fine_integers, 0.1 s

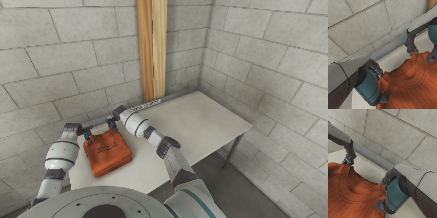R 991 -178 96, -6 12 -99, 99 10 -4, 43, tips 21 27 153, 30 90 155, 5 90 155. L 980 7 95, -7 -12 -99, -99 11 5, 48, tips 21 -24 153, 30 -92 155, 6 -92 154. Base. Camera 26 -32 1004, 66 -44 -61, -55 -84 2
99088,-17825,9641,-20265,-22356,-789,4331,2094,2653,15312,3004,9028,15480,539,9020,15464,98007,673,9460,20073,-22402,707,4786,2102,-2378,15306,3004,-9175,15455,584,-9233,15442,0,0,0

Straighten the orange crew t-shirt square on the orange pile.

99320,-17807,9739,-20372,-22496,-913,4727,2094,2453,15312,3004,9128,15480,539,9120,15464,98238,706,9557,20157,-22517,856,5159,2102,-2278,15306,3004,-9375,15455,584,-9333,15442,-9,-16,-1
